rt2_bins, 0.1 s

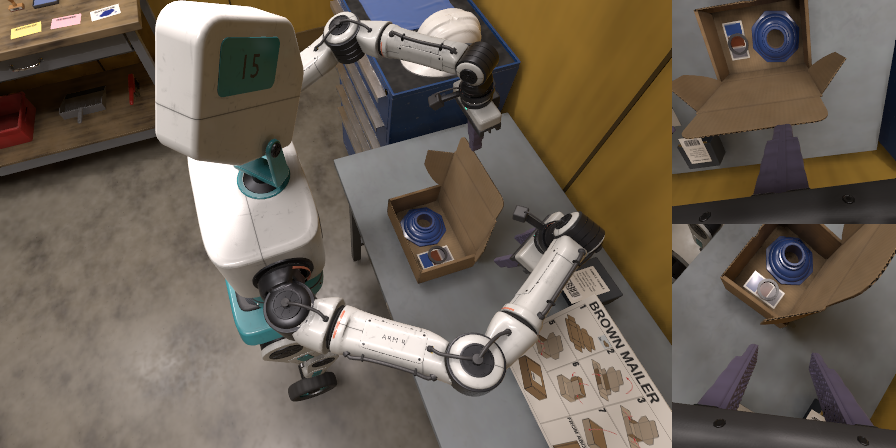R 568 -208 1036, 2 33 -94, 89 42 17, 66. L 576 38 1146, 24 -2 -97, 3 100 -1, 0. Base. Camera 89 -484 1928, 11 48 -87, 95 -32 -6

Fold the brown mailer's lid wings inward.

0 128 128 128 128 128 127 124 129 127 128 128 128 128 255 128 128 128
